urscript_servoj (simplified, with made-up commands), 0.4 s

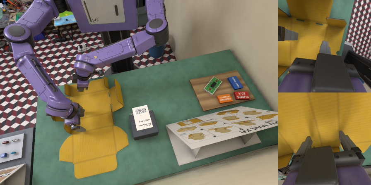R joints 95 23 66 62 -45 -86 -39, 622 -150 32, -2 8 -100, 99 15 -1, 94. L joints 94 5 77 85 -67 -63 15, 461 -161 67, 6 -40 -91, -99 -15 0, 0. Torso joints 697. Camera 873 140 779, -46 1 -89, 6 100 -2
right: servoj([1.6641, 0.3939, 1.1592, 1.0764, -0.7930, -1.4949, -0.6843])
right: rq_move(0)
left: servoj([1.6396, 0.0797, 1.3469, 1.4911, -1.1723, -1.1019, 0.2685])
left: rq_move(255)
set_torso([0.697])

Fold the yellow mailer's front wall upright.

right: servoj([1.6647, 0.3873, 1.1205, 0.9096, -0.7607, -1.5852, -0.7963])
left: servoj([1.6339, 0.0777, 1.3426, 1.4866, -1.1759, -1.0955, 0.2641])
